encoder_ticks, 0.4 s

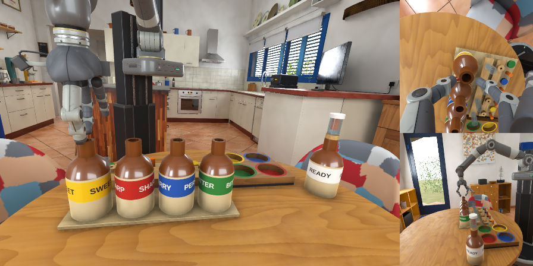R joints 45 58 -11 72 -6 63 140, 468 -526 227, -4 3 -100, -82 57 5, 43, tips 0 -34 176, 30 125 157, 0 32 178, -30 125 157. Torso joints 887. Camera 936 -707 348, -58 77 -26, 79 61 5
2562,2710,1919,2862,1978,2765,3640,43,0,-34,176,30,125,157,0,32,178,-30,125,157,887

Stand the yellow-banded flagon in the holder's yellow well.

2564,2751,1920,2855,2000,2724,3648,19,0,-27,176,30,125,157,0,25,178,-30,125,157,887
